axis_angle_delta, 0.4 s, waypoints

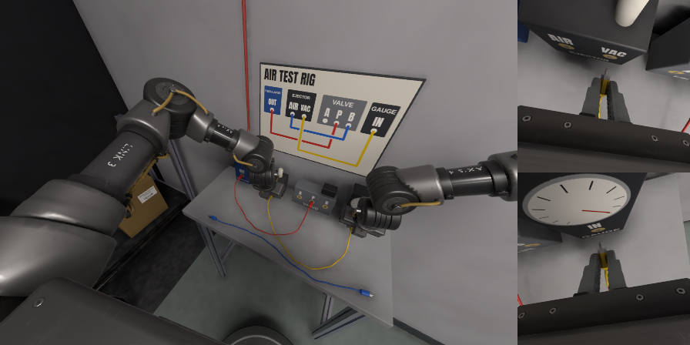R 534 -201 54, 42 -9 -90, -21 -98 0, 12. L 599 102 53, 43 -9 -90, -21 -98 0, 12. Base. Camera 131 23 592, 72 21 -67, 28 -96 0

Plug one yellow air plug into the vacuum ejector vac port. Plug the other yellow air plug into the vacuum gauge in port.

right position: 1.3 -0.3 0.0; rotation: 0.18 0.98 -0.01 1.1; gripper: 0.0
left position: 1.2 -0.3 0.1; rotation: -0.20 0.67 -0.71 0.6; gripper: 0.0
base: 0.0 0.0 0.0
